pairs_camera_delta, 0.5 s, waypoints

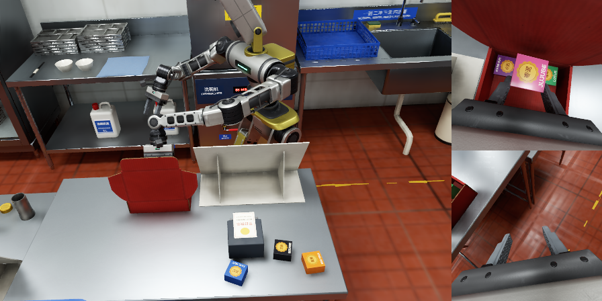R -354 -169 1736, -35 91 22, -71 -41 58, 63. L -255 96 1441, 4 99 12, -100 4 3, 59. Base. Camera 1867, -5 -79 -61

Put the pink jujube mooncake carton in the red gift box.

R: position x=+0 y=+0 z=+0 | L: position x=-1 y=+29 z=+21 rotation rx=-0.1 ry=-0.4 rz=-0.1 grip=-10 | base forward=+0 left=+0 turn_left=+0.0
